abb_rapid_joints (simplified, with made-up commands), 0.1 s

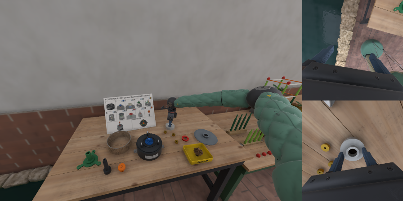R joints 98 47 -118 89 -84 68 -20, 850 -348 44, 0 0 -100, 86 -51 0, 56. L joints 114 106 -88 134 103 -113 30, 387 578 342, 0 0 -100, 0 -100 0, 110. Torso joints 630. Base. Camera 149 -18 641, 88 -19 -44, -21 -98 0
T_ROB_R: MoveAbsJ [98.0,47.1,-117.7,88.9,-83.7,68.1,-20.4], v10, fine, tool0;
T_ROB_R: g_MoveTo 55.5;
T_ROB_L: MoveAbsJ [114.2,106.2,-88.1,133.6,102.8,-112.5,29.8], v10, fine, tool0;
T_ROB_L: g_MoveTo 110.0;
Set_torso [630.3];
Set_base [0.0,0.0,0.0];

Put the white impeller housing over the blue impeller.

T_ROB_R: MoveAbsJ [97.5,46.9,-117.8,88.8,-84.0,67.7,-20.2], v50, fine, tool0;
